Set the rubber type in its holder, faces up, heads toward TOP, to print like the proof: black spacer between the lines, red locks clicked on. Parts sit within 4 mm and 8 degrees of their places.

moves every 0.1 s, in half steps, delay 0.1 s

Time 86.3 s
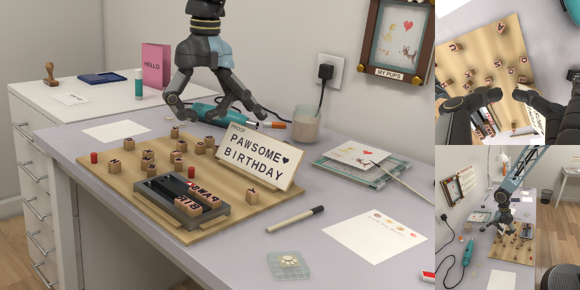C522 R498574465500600499588500548017t500479658i530625657m500519660r470625657e444414421

R501542518502470500500
R501538506502488500500
R498526502
R500514500
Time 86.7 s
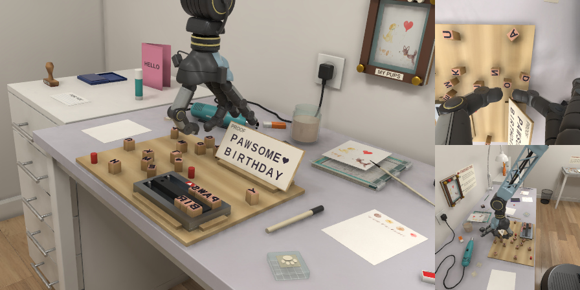C522 R498583469500600499576501565016t500479658i530625657m500519660r470625657e449419423

R500506498
hold
hold
hold
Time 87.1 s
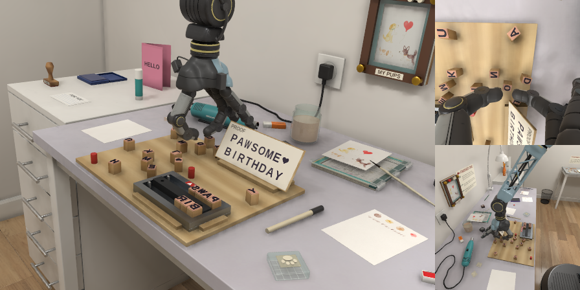C522 R498585469500600500577500564017t500479658i530625657m500519660r470625657e450420423

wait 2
R500504500
R500508500
R500510500
R500508500
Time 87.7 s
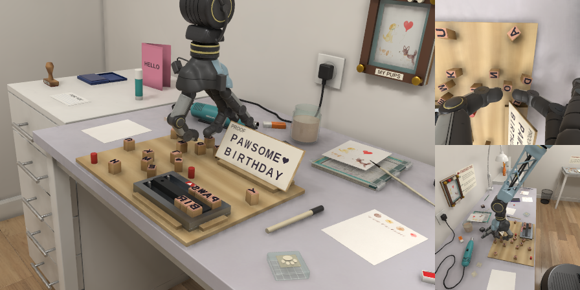C522 R498586469500600500577500564017t500479658i530625657m500519660r470625657e450421424

R500508500
R500510500
R500510500
R500508500
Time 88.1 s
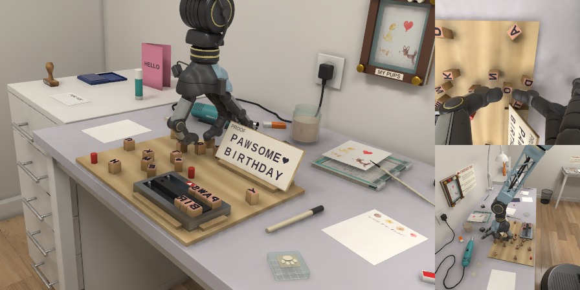C522 R498588469500600500577500564017t500479658i530625657m500519660r470625657e451422425

hold
R500502500
hold
hold
Rt500503500m500498500
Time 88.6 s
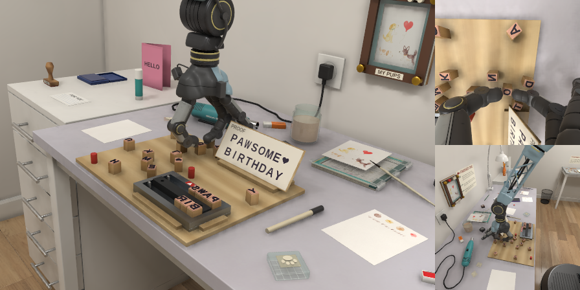C522 R498589469500600500577500564017t500479658i530625657m500519660r470625657e451422425

Rt500505500m500495500
Rt500505500
Rt500501500m500498500
Rt500501498i500498502m500497498r500498502
Ri500493506r500495505
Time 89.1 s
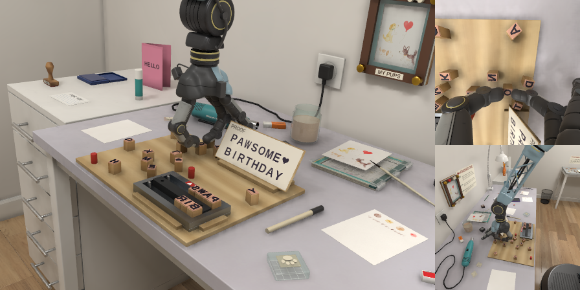C522 R498589469500600500577500564012t500481659i530625657m500517661r470625657e451422425

R500494500t500502498m500496498r500494505
R500478500i500493506
R498456500i500494505r500496503
R498428500i500496503r500495504
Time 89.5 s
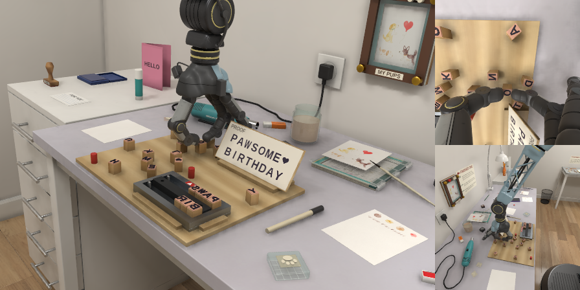C522 R498586469500600500577500564012t500481658i530617663m500517660r470618662e449419423

R500416498i500499500r500495504
R501422496498500500500
R501444486i500498501
R497472461i500496503
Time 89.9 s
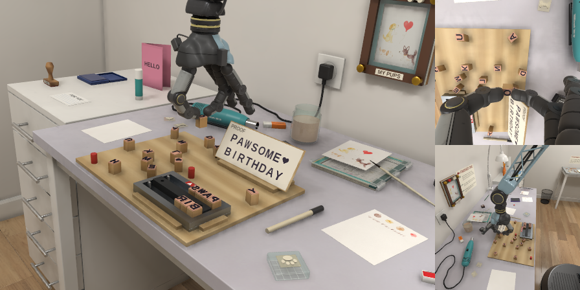C522 R497568468500600499577500564012t500481658i530614665m500517660r470613666e442410417

R497492432500498500500
R497502408
R496506395500498500500
R495516389500498502500
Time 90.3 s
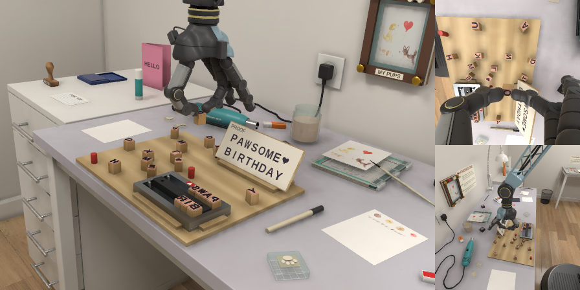C522 R497568449501600500576500565012t500481658i530611668m500517660r470613667e441405407

R495528389500498502500
R495538389500498500500
R495540397
R496536418498498500500
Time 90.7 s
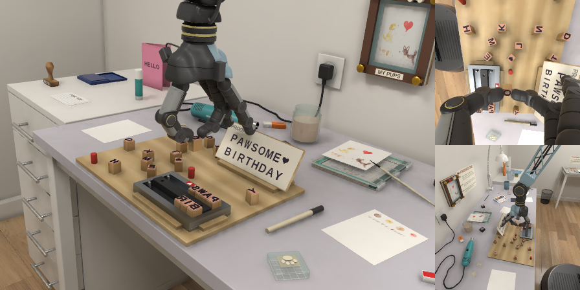C522 R495575426500600500575500566012t500481658i530611668m500517660r470613667e445405397

R498530445
R497520473
R500510492
hold
